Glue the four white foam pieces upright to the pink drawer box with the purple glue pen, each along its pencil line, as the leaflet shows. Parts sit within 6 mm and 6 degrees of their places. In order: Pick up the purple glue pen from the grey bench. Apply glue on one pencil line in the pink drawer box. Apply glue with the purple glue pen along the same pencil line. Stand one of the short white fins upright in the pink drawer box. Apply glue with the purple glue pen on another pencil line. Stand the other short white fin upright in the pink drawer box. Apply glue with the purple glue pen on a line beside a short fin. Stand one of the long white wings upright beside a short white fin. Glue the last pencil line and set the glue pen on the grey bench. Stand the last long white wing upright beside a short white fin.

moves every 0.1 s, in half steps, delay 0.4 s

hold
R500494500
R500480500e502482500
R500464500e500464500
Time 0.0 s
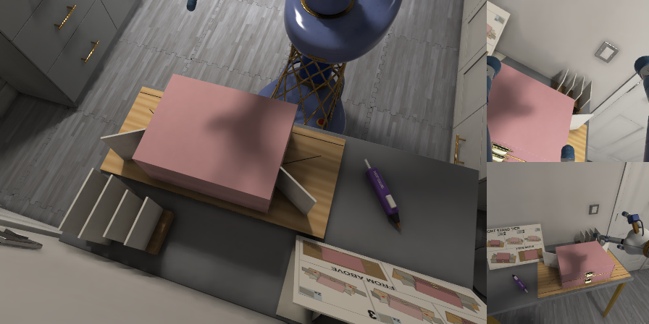C569 R477600377477524406403503524142t500418647i571541647m429541647e562550459

R500458500e498456500
R500462500e498458500
R500474500e498468498
hold
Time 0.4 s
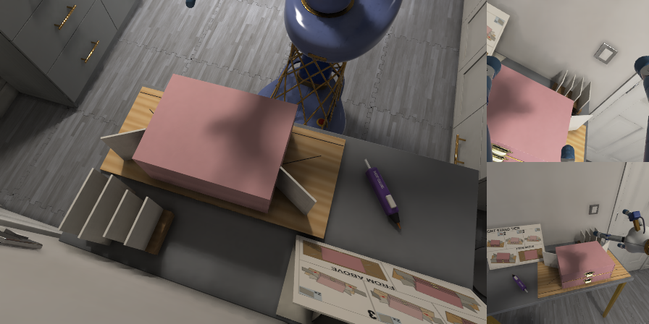C569 R477595377477524406403503524142t500418647i571541647m429541647e562547459

hold
hold
hold
hold
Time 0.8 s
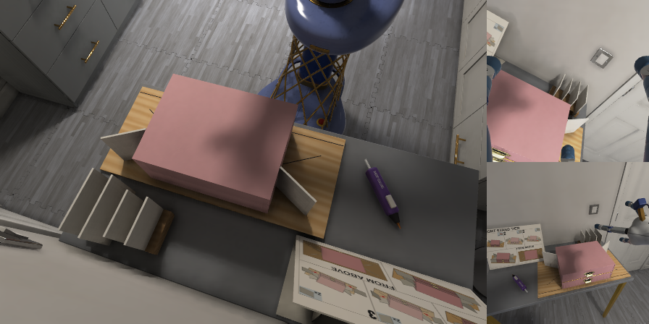C569 R477590377477524406403503524142t500418647i571541647m429541647e562540459

R513510486504496503500t500504500i496498500m504498500
R528526469507492505500t500510500i492495500m508495500
R546542447517486509500t500512500i490494500m510494500
R561556434526482513500t500510500i491495500m509495500
R569562425534482512500t500507500i491495500m509495500
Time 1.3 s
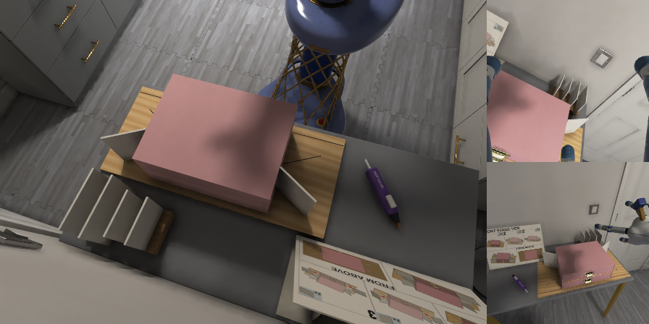C569 R477590377477524406403503524142t500418647i571541647m429541647e562540459

R571564421540482513500t500505500i491495500m509495500
R574564420544482516500t500505500i491495500m509495500
R575566420546482516500t500506500i491495500m509495500
R577566423544484516500t500507500i491495500m509495500
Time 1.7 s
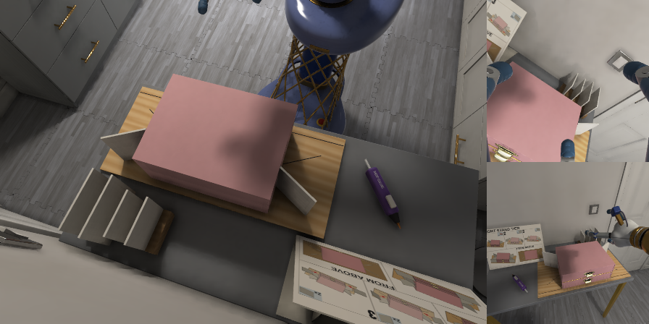C569 R489601365485537408401493513120t500432647i559534647m441534647e561540457

R579568425538484517500t500508500i490494500m510494500
R584568430527484517500t500508500i490494500m510494500
R587570437519484516500t500508500i490494500m510494500
R589574447508484514500t500508500i490494500m510494500
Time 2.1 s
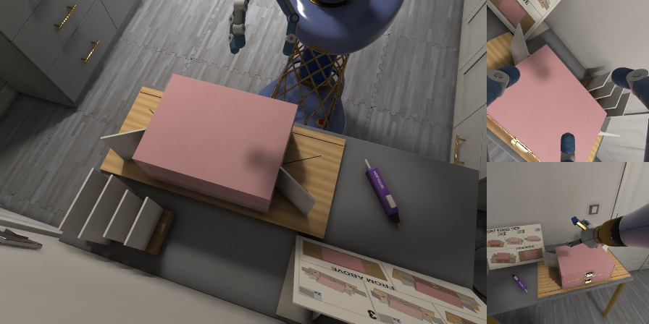C569 R505616348491564423402480495098t500439647i548528647m452528647e556540450

R592578452498482510500t500508500i495497500m505497500
R595580460491480506500t500511499i496497499m504498499
R596582465485478503500i499499499
R592580466478476498500i490494498m510494498e406546422
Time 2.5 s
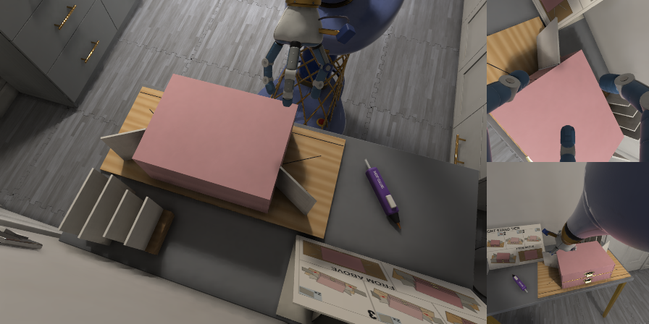C569 R525634332491576435407470478070t500451647i535520647m465520647e550542437

R594578464472474495500t500501500i499500500m501499500e401564409
R596580467473472493500t500501500i499500500m501499500
R595582469475472493500t500511498i491495497m509495497
R591580470476474496500t500501500i502501500m498502500
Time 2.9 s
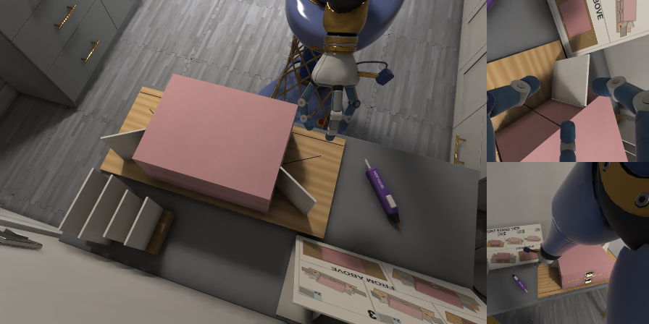C569 R546652323499569427413464467055t500461646i530517646m471517646e538548422

R587578471480476496500t500501501i504502501m496503501
R574570475488480500500
R561560479494486501500
R543544486498490502500
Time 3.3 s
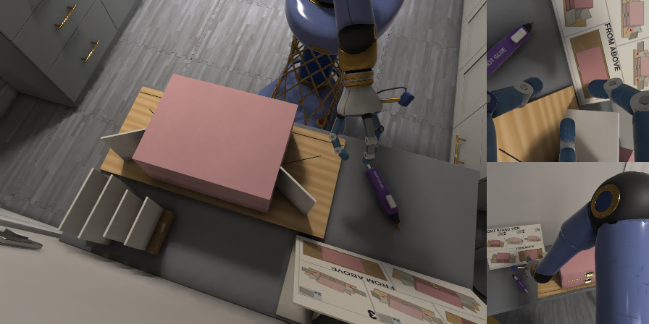C569 R567668314517554417419460457042t500467645i524514645m476514645e523568399

R528530491500494502500
R511516496
hold
R498502502
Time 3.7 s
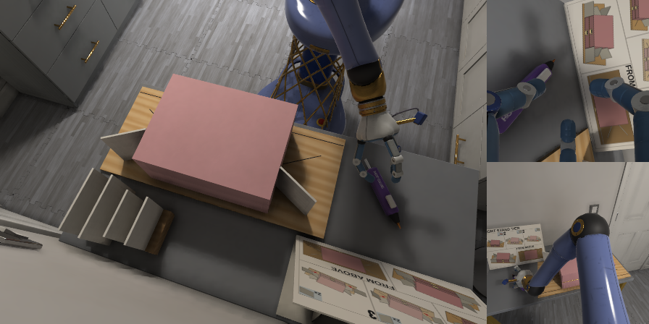C569 R582680309527548417424457451053t500465647i530517646m470518646e524584385

hold
hold
hold
R501512494
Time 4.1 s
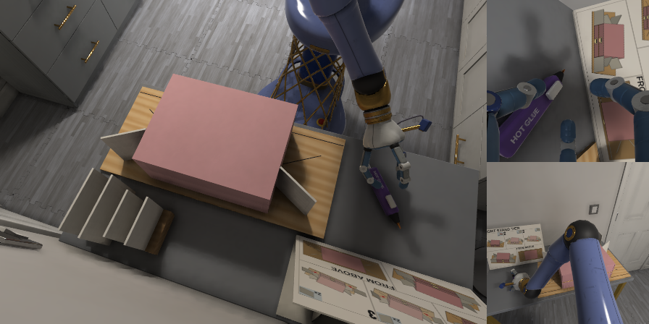C569 R584682308527548417425457450054t500465647i530517646m470518646e525586384

R504526489
R505536485
R505540485
R505538485
R504532487
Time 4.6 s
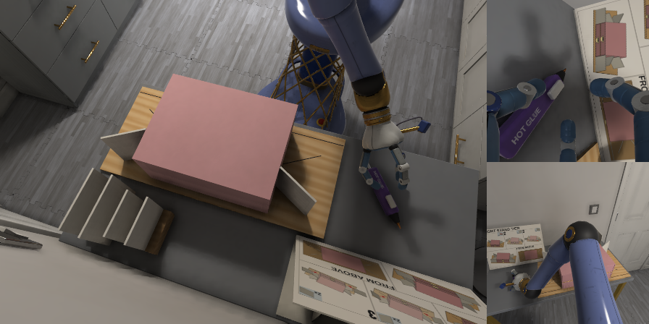C569 R584685307527549417425457450054t500465647i530517646m470518646e525589382

R504526489
R503522492
R501512496
hold
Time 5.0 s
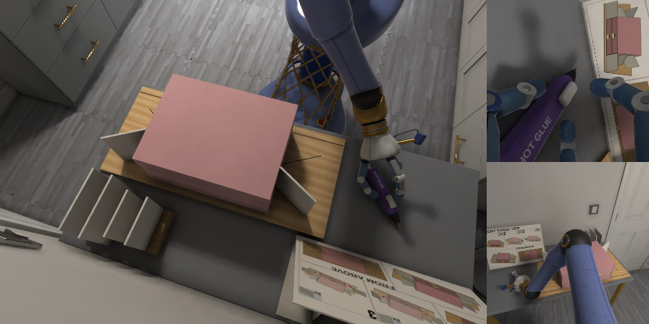C569 R585694304527549417425457450054t500465647i530517646m470518646e526597378

hold
Rt500511500m508495500
Rt500509502m506496502
Rt500515498m513492496
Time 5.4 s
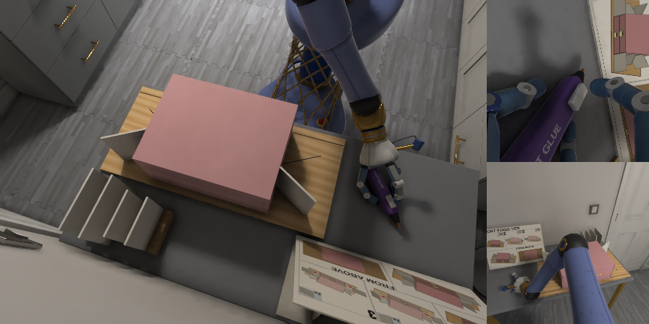C569 R586696303527548417425457450054t500465647i530517646m470518646e527600377

Rt500517496m514492495
Rt500518494m513492494
Rt500516495m513491494
Rt500516495m512489494
Rt500516494
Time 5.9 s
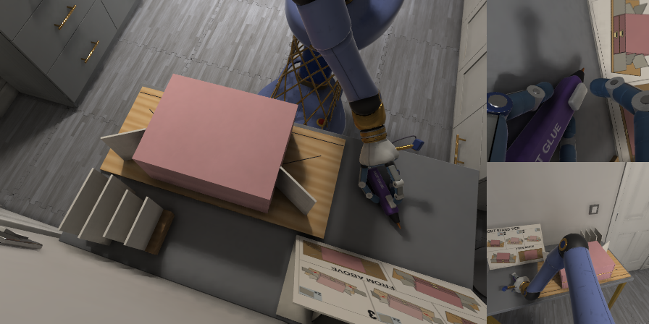C569 R586696303527549417425457450038t500478647i530517646m479513646e527600377

Rt500517493
hold
Rt500514494m512485493
hold
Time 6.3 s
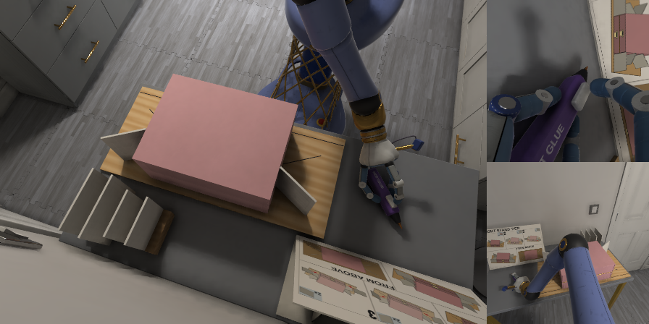C569 R586696303527549417425457450035t500485647i530517646m480518646e527600377

R500496500
R500478500
R498458502
R482440509502498502500
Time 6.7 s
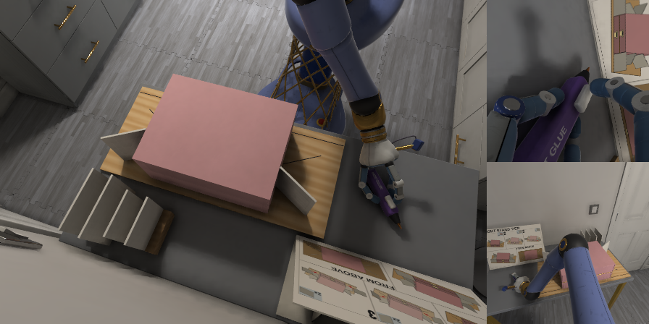C569 R586696303527549417425457450034t500487647i530517646m480519646e527600377

R461430515506496503500
R436424525509494504500
R417422534511490504500
R406422538513488504500
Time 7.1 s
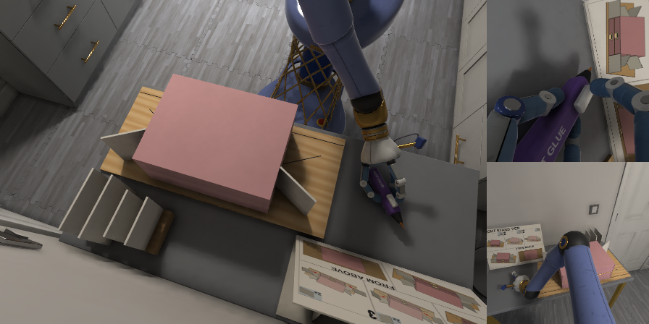C569 R585690303527549417425457450035t500487647i530517646m480519646e526592380

R404422537513488504500
R404422537513488506500
R404422537515488507500
R406424536513490506500
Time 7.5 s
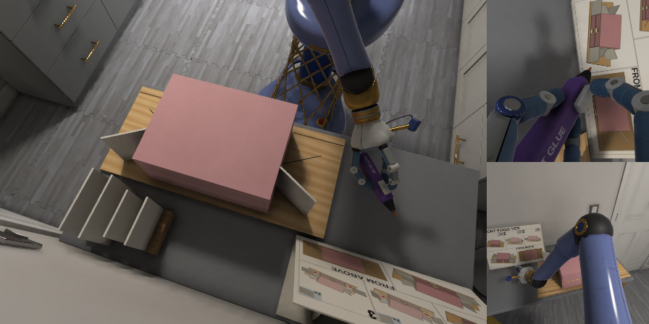C569 R570674309530555422429458443035t500487647i530517646m479519646e516574398

R408428534511490506500
R421438530511490506500
R435448523509492504500
R452462516506494503500
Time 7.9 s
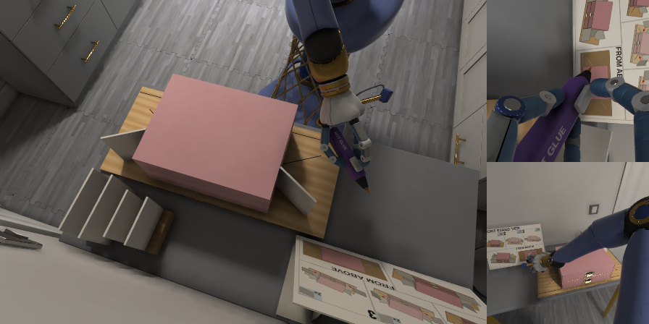C569 R548656319533565432437462433035t500487647i530517646m479519646e505565422

R466474510504496501500
R483486505
R494494501
hold
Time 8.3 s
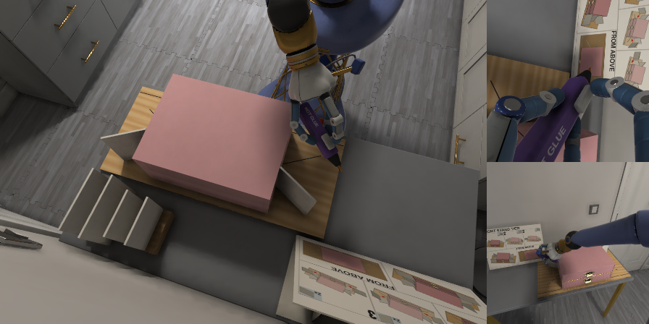C569 R535645324534570438442464427035t500487647i530517646m479519646e498566436

hold
B502497500
B506490500
B513479500
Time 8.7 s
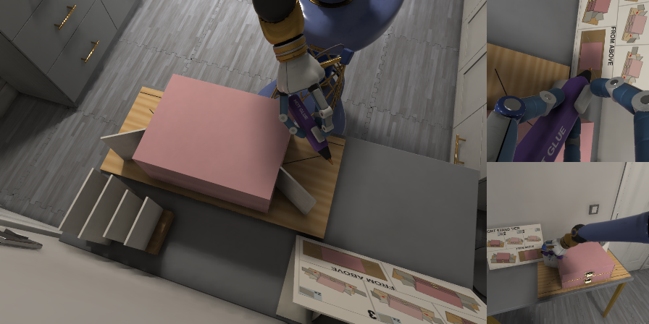C569 R532643326535571439443465426035t500487647i530517646m479519646e497567437

B520469501
B525460501
B529453501
B532449501
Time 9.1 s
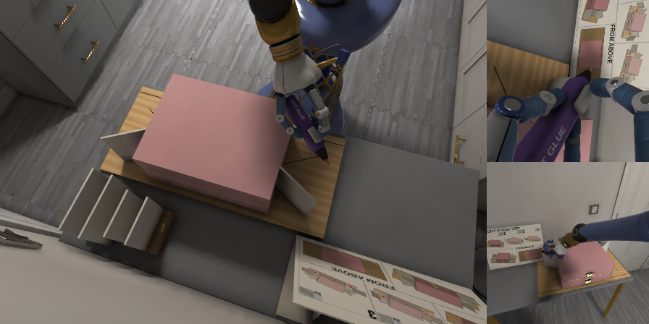C569 R527643325535571439443465426035t500487647i530517646m479519646e492567437

B534447500
B533448500
B531451501
B527456501
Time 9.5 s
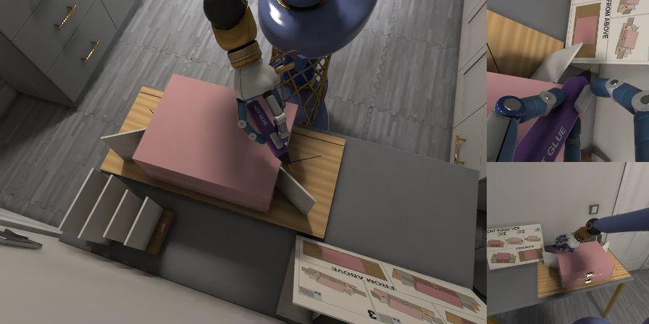C569 R501643321535571439443465426035t500487647i530517646m479519646e469567433

B523463501
B517473500
B510484500
R504498501500500502500
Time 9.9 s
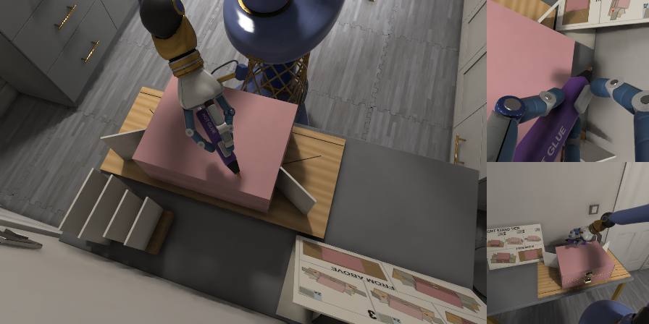C569 R479643317536571439443465426035t500487647i530517646m479519646e444567429

hold
hold
hold
R481500517502498500500
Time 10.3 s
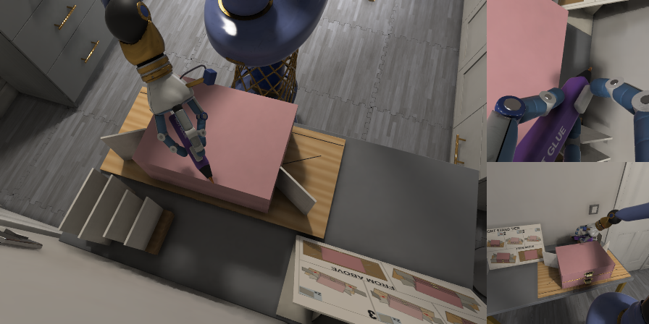C569 R470643316536571439443465426035t500487647i530517646m479519646e435567427

R459500535504498503500
R433502557504496503500
R414502572506494503500
R399504583507494505500
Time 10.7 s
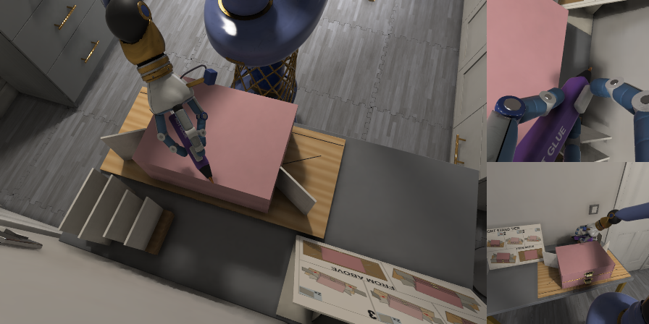C569 R469643317535572440444465425035t500487647i530517646m479519646e435567429

R397504587509494506500
R397504587509492506500e482532574
R397506587509492506500
R399512585509494506500
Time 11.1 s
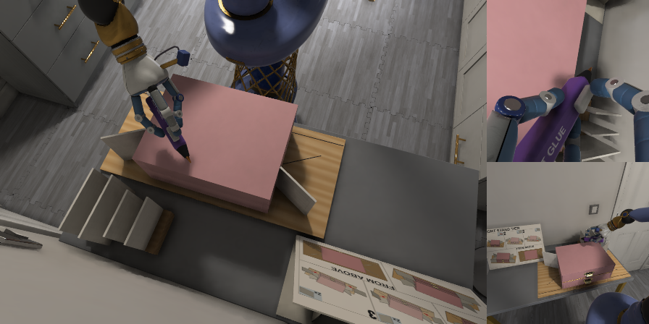C569 R452644332535575444447466422035t500487647i530517646m479519646e430571444

R408520581509492506500
R432542571511490506500
R457570559513490508500e487524514
R483592548514490511500e486524501
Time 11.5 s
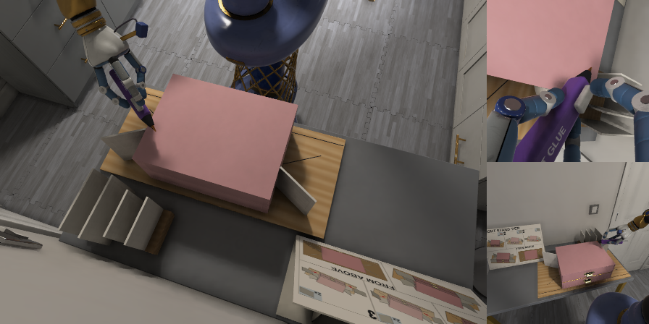C569 R430646351535579450452469418035t500487647i530517646m479519646e427577459

R503602539514488511500
R516590525510490510500
R520572512507496507500
R518552503
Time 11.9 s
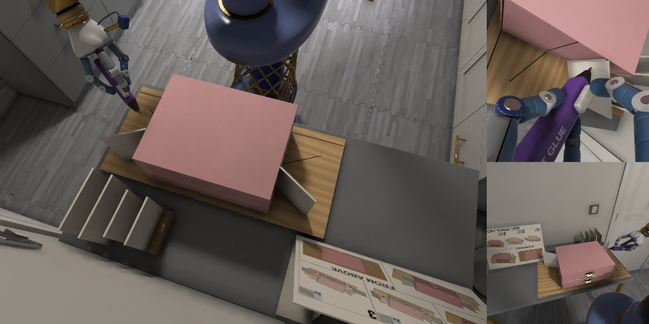C569 R420660365534585459460473412035t500487647i530517646m479519646e425583464

R515534497
R509516497
R504504499
hold
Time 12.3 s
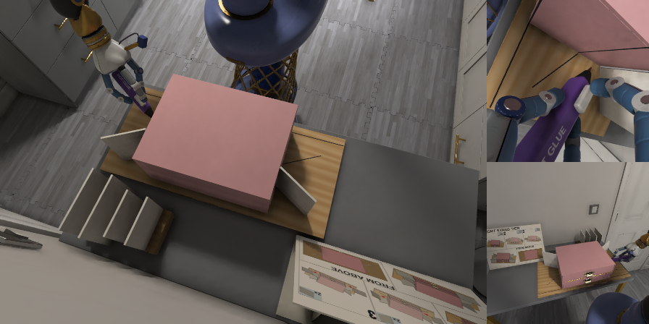C569 R423677368532588465465476409035t500487647i530517646m479519646e422586460

hold
R508504499
R518510499
R523512498500498500500
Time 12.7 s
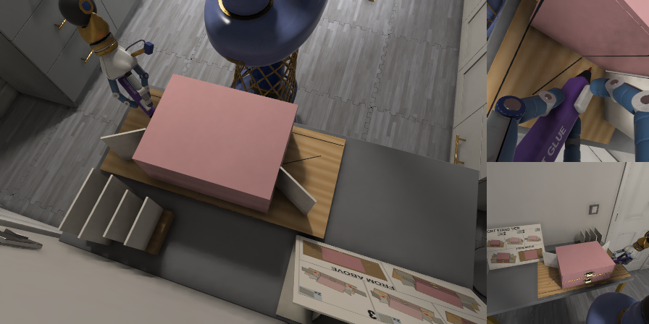C569 R425679368531588465465476409035t500487647i530517646m479519646e422586459

R523510498
R513504498e498504500
R504500499
hold
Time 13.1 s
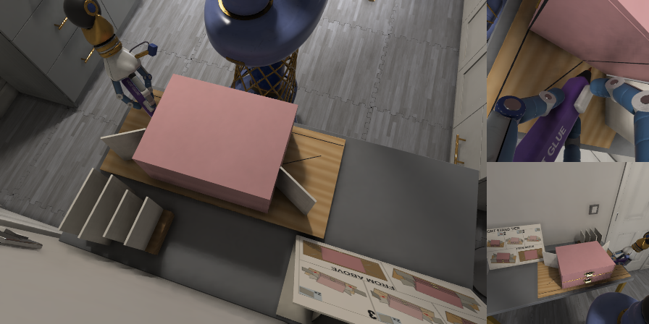C569 R428681367532588465466476409035t500487647i530517647m479519646e422586458

hold
Ri494497502
Ri488493497
Ri486492495
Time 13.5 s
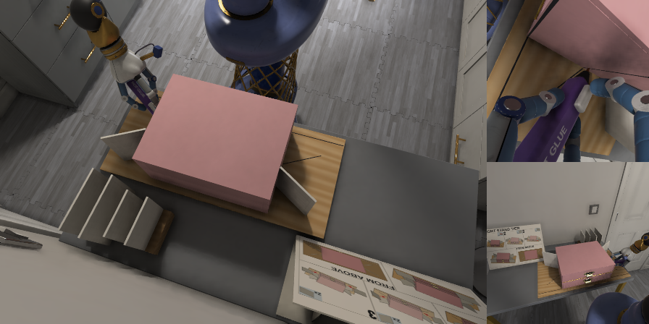C569 R429682367532588465466476409035t500487647i530517646m479519646e422586458

Ri486492495
Ri487493494
Ri487493493m512487494
Ri487494493
Ri487494493
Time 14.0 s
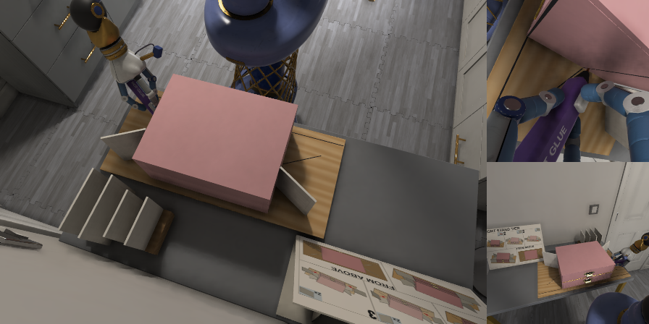C569 R430682367532588465466476409026t500487647i520511644m479519646e422586458

Ri487494493
hold
hold
R503486496
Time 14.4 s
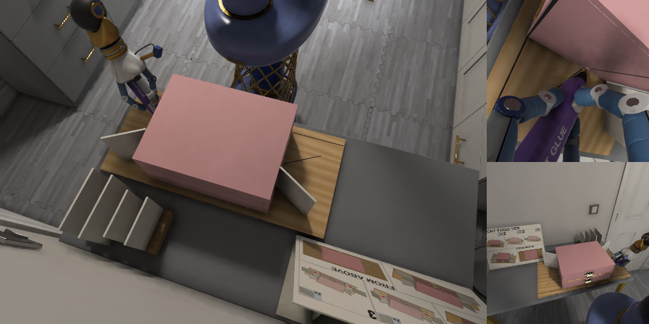C569 R430682367532588465466476409022t500487647i513508641m478518647e422586458

R505472495
R505466497
R502466498
R500466500
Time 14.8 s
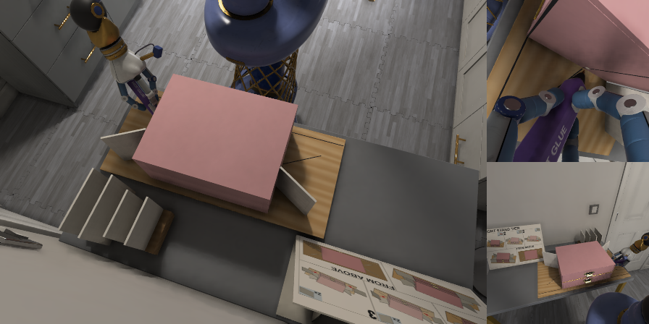C569 R430680366532588465466476409021t500487647i511507641m477518647e422586458

R500464500
R500464500
R500466500
R500466500
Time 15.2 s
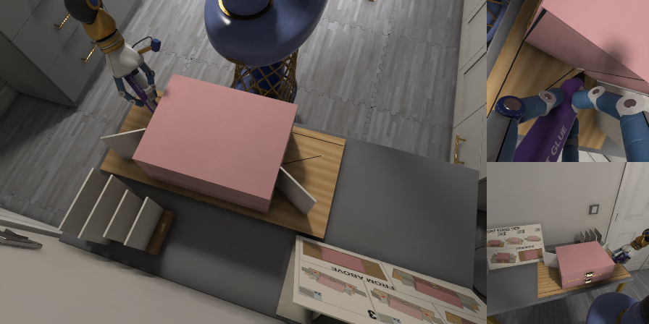C569 R430673366532588465466476409021t500487647i511507641m477518647e424582459

R500464500
R500466500e507492507
R500466500e507494507
R500466500e509490506
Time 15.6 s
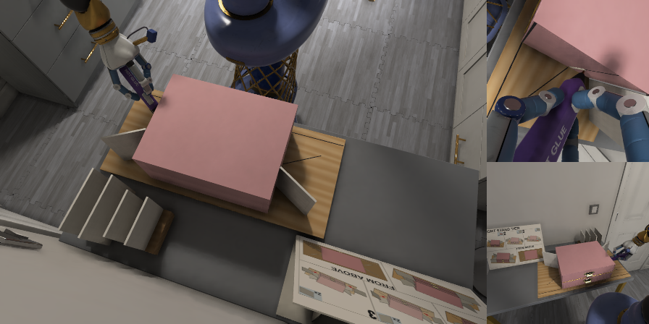C569 R430666366531588465466476409021t500487647i511507641m477518647e427578461

R500466500e511488504
R500466500e509490504
R500470500
hold
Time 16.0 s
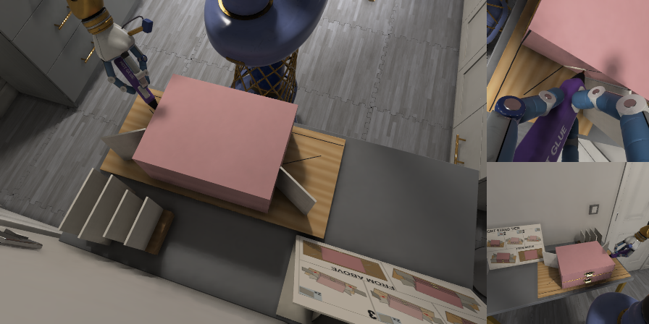C569 R430658366532588465466476409021t500487647i511507641m477517647e429576462

R500494500
hold
hold
R500500500i505503499
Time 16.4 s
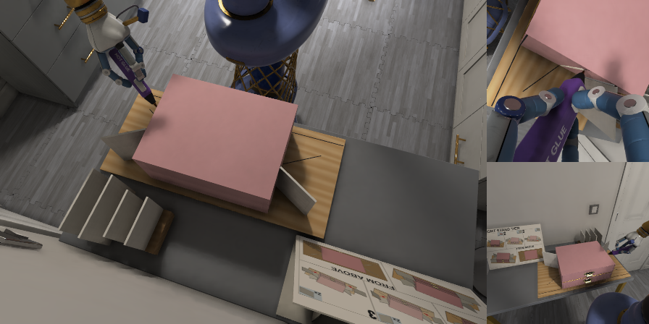C569 R430653366532588465466476409021t500487647i511507641m477517647e431574463

Ri506503499
Ri506503499
Ri506503498
Ri506503498
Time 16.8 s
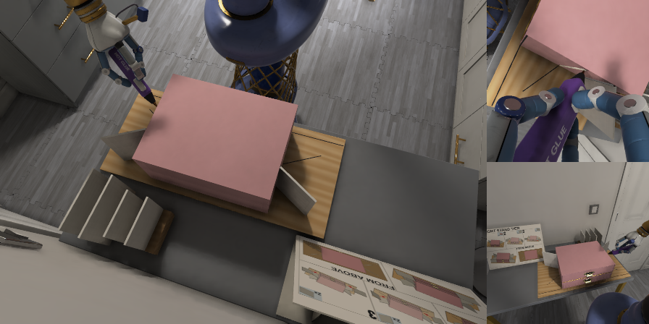C569 R430653366532588465466476409022t500487647i512508641m477518647e431574463

Ri507504499m513486494
Ri509505501m512486494
Ri510506502
hold
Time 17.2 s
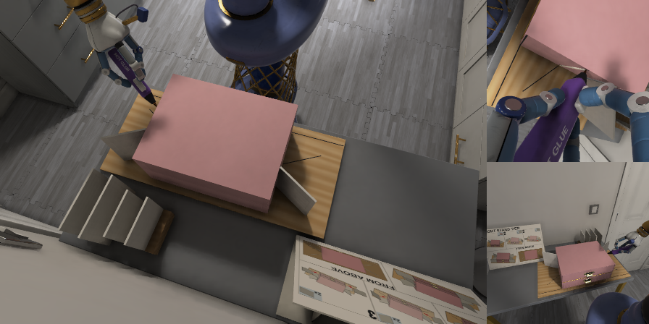C569 R430653366532588465466476409027t500488647i520512638m478519647e431574463

hold
hold
R489482502
R481464505
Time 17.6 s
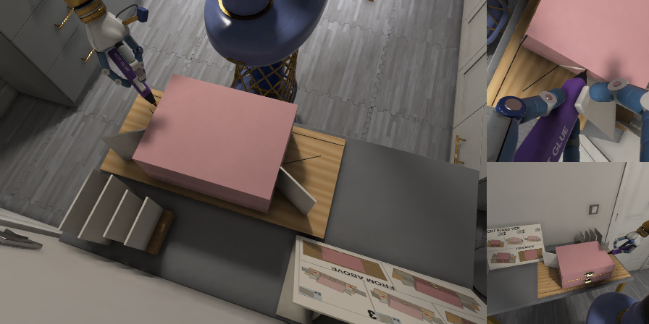C569 R430653366532588465466476409035t500488647i531518640m478519647e431574463

R488462500496500497500
R504470487491500494500
R535486464482500489500
R563502446475498483500
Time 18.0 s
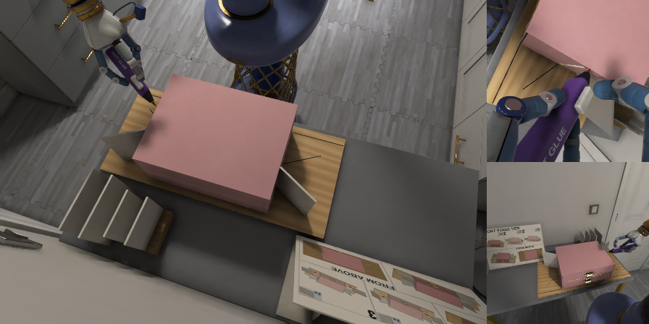C569 R428649367532588465466476409036t500488647i532519640m478519647e432573464

R581512433469498480500e464552497
R591514425465498479500e457564490
R596514422464498477500
R594516421464498477500
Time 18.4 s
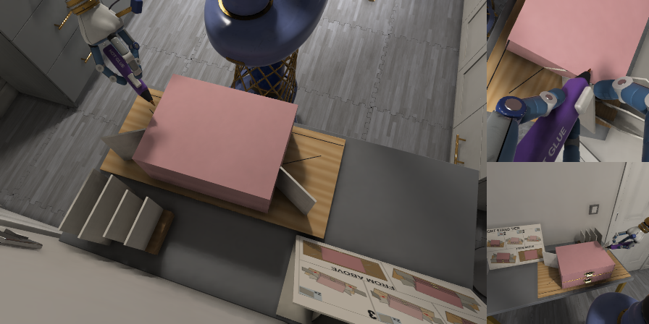C569 R437646358540579453464466413036t500488647i532519640m478519647e429577464

R584516430467500480500
R574516442473500481500
R554524459480500486500
R535536474487500492500
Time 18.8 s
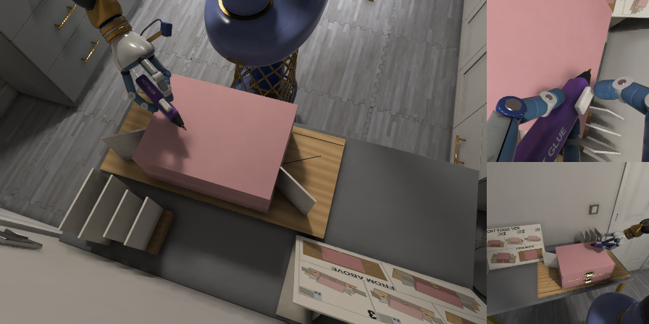C569 R457649340552557436459451423036t500488647i532519640m478519647e420591459

R516538489492500497500
R504532499
R502518502
R500506500
